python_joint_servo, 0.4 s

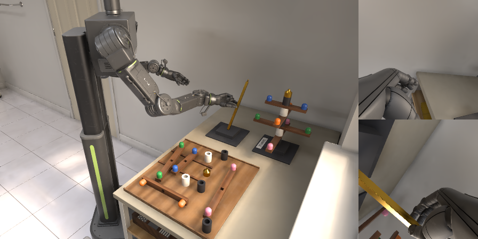R joints 28 0 -56 65 -62 -46 0, 622 -2 165, 81 -57 -10, 56 82 -12, 7, tips 13 31 103, 21 50 105, 4 51 104, -8 34 48, -16 31 49. L joints -40 14 13 134 21 -36 76, 371 260 200, 61 -61 -51, -63 -76 16, 81, tips 13 10 103, 18 -89 104, 3 -90 105, -11 -90 102, -24 -88 86. Torso joints 877. Base. Camera 257 -1151 742, 5 87 -49, 100 -6 -1
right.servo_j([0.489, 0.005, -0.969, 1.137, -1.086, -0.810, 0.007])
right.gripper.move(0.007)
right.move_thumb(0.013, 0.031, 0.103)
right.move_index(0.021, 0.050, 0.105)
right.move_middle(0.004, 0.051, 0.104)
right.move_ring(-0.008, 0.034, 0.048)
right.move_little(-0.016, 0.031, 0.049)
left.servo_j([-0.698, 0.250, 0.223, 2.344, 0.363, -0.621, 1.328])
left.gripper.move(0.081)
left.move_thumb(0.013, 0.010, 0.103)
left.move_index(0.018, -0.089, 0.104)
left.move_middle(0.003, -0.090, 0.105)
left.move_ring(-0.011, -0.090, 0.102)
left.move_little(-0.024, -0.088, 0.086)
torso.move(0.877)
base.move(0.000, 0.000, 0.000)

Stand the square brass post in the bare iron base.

right.servo_j([0.463, 0.020, -1.011, 1.131, -1.240, -0.847, 0.158])
right.gripper.move(0.000)
right.move_thumb(0.015, 0.050, 0.095)
right.move_index(0.018, 0.037, 0.100)
right.move_middle(0.004, 0.043, 0.101)
right.move_ring(-0.008, 0.034, 0.047)
right.move_little(-0.015, 0.031, 0.049)
